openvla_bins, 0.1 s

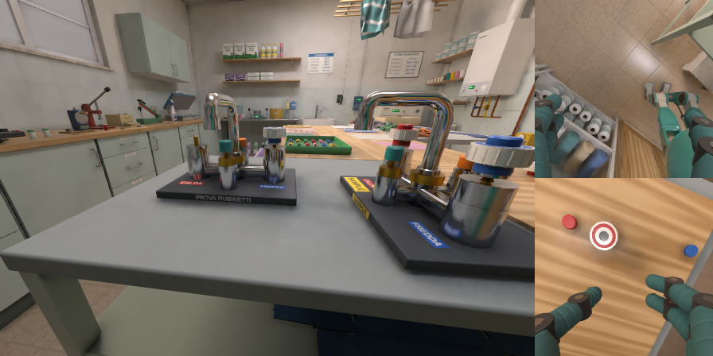R 660 -86 353, 4 93 36, 97 -12 21, 47, tips 0 -32 145, 12 31 147, -12 31 147. L -428 -58 -140, 0 94 35, 87 -17 47, 126, tips 0 75 145, 12 -74 147, -12 -74 147. Base. Head -30 20. Camera 1014, 0 -94 -34

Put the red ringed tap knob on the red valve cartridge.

128 128 128 128 128 128 94 128 128 128 128 128 128 128 128 128 128 128 128 128 128 128 255 128 128 128 128 128 128 128 128 128 126 125 134 128 128
